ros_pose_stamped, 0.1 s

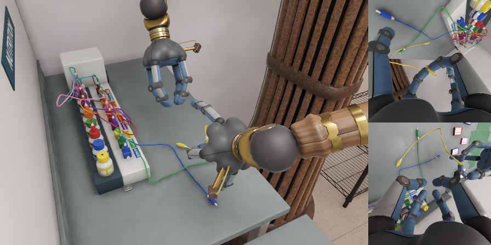R 531 8 1081, 11 59 -80, 80 42 42, 28, tips 0 -24 179, 24 0 179, 0 24 179, -24 0 179. L 529 194 1044, -8 -76 -64, 100 -10 -1, 5, tips 0 12 162, 115 0 177, 3 -13 162, -116 0 177. Base. Camera 861 629 1562, -40 -67 -63, -86 51 1
right_pose: {position: {x: 0.5310, y: 0.0084, z: 1.0812}, orientation: {x: -0.446, y: -0.838, z: -0.302, w: 0.092}}
right_gripper: {position: 0.0283}
right_thumb: {thumb_x: 0.0000, thumb_y: -0.0238, thumb_z: 0.1787}
right_index: {index_x: 0.0242, index_y: -0.0002, index_z: 0.1787}
right_middle: {middle_x: -0.0003, middle_y: 0.0241, middle_z: 0.1790}
right_ring: {ring_x: -0.0238, ring_y: 0.0002, ring_z: 0.1785}
left_pose: {position: {x: 0.5290, y: 0.1943, z: 1.0444}, orientation: {x: 0.671, y: 0.610, z: -0.314, w: 0.281}}
left_gripper: {position: 0.0053}
left_thumb: {thumb_x: 0.0000, thumb_y: 0.0116, thumb_z: 0.1615}
left_index: {index_x: 0.1154, index_y: 0.0004, index_z: 0.1770}
left_middle: {middle_x: 0.0032, middle_y: -0.0133, middle_z: 0.1623}
left_ring: {ring_x: -0.1158, ring_y: 0.0004, ring_z: 0.1772}
base: {forward: 0.0000, left: 0.0000, turn_left: 0.000}

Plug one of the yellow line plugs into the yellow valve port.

right_pose: {position: {x: 0.5217, y: 0.0719, z: 1.0731}, orientation: {x: -0.445, y: -0.830, z: -0.322, w: 0.101}}
right_gripper: {position: 0.0282}
right_thumb: {thumb_x: 0.0000, thumb_y: -0.0247, thumb_z: 0.1783}
right_index: {index_x: 0.0245, index_y: -0.0002, index_z: 0.1783}
right_middle: {middle_x: -0.0003, middle_y: 0.0243, middle_z: 0.1789}
right_ring: {ring_x: -0.0245, ring_y: 0.0001, ring_z: 0.1784}
left_pose: {position: {x: 0.5295, y: 0.1897, z: 1.0395}, orientation: {x: 0.672, y: 0.609, z: -0.312, w: 0.281}}
left_gripper: {position: 0.0000}
left_thumb: {thumb_x: 0.0000, thumb_y: -0.0062, thumb_z: 0.1463}
left_index: {index_x: 0.1150, index_y: 0.0004, index_z: 0.1771}
left_middle: {middle_x: -0.0001, middle_y: 0.0143, middle_z: 0.1361}
left_ring: {ring_x: -0.1159, ring_y: 0.0004, ring_z: 0.1770}
base: {forward: 0.0001, left: -0.0001, turn_left: 0.001}
